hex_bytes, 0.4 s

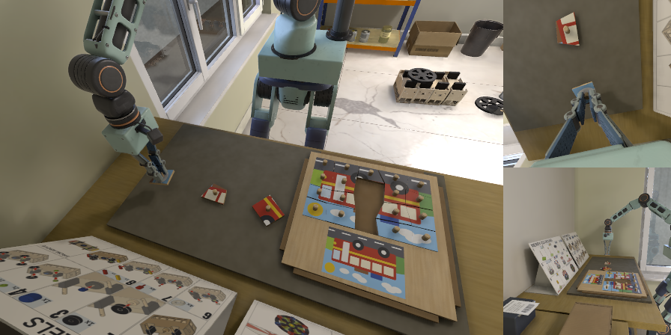R -290 487 385, 0 100 -1, -27 -1 -96, 11. Base. Camera 576, -6 78 62, 100 7 0

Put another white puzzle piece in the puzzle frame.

C8E7D47FA7FD804B93FFF800800800
